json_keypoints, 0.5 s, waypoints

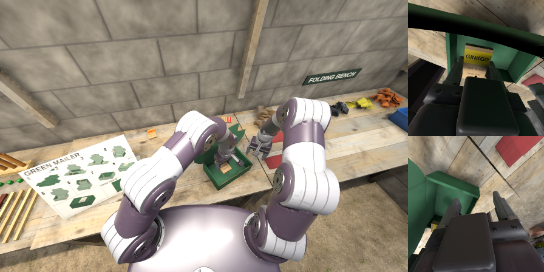R 439 -282 960, 1 0 -100, -40 -92 0, 76. L 390 -103 939, 0 -1 -100, 55 -84 1, 55. Base. Head 0 51. Camera 18 -1 1655, 62 0 -78, 0 -100 0
{"right": {"points": [437.4, -281.8, 1079.7, 457.7, -238.3, 959.8, 419.4, -326.2, 959.7]}, "left": {"points": [389.1, -101.9, 1059.0, 410.1, -133.9, 939.3, 369.3, -71.6, 938.7]}, "base": [0.0, 0.0, 0.000], "head": [0.001, 0.899]}

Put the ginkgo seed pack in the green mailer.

{"right": {"points": [460.4, -287.9, 1108.3, 498.6, -244.9, 991.1, 458.5, -339.5, 988.4]}, "left": {"points": [389.3, -102.0, 1009.0, 409.5, -133.1, 889.3, 369.9, -72.3, 888.8]}, "base": [0.1, 0.2, 0.000], "head": [-0.001, 0.899]}
